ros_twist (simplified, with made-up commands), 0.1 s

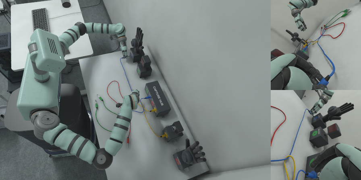R 566 -76 931, 25 0 -97, 28 96 7, 23, tips 13 22 104, 18 57 106, 3 57 106. L 542 345 843, 10 -28 -96, -18 94 -29, 7, tips 14 -28 105, 18 -48 105, 4 -47 106. Base. Camera 419 -537 1872, 14 48 -86, 99 -14 8

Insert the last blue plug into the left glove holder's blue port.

right_twist: {linear: {x: 0.000, y: 0.000, z: 0.000}, angular: {x: 0.00, y: 0.00, z: 0.00}}
right_gripper: {position: 0.023}
right_thumb: {thumb_x: 0.000, thumb_y: 0.000, thumb_z: 0.000}
right_index: {index_x: 0.000, index_y: 0.000, index_z: 0.000}
right_middle: {middle_x: 0.000, middle_y: 0.000, middle_z: 0.000}
left_twist: {linear: {x: 0.031, y: 0.001, z: 0.014}, angular: {x: -0.04, y: 0.03, z: -0.14}}
left_gripper: {position: 0.000}
left_thumb: {thumb_x: 0.000, thumb_y: 0.000, thumb_z: 0.000}
left_index: {index_x: 0.000, index_y: 0.000, index_z: 0.000}
left_middle: {middle_x: 0.000, middle_y: 0.000, middle_z: 0.000}
cmd_vel: {linear: {x: 0.000, y: 0.000}, angular: {z: 0.00}}
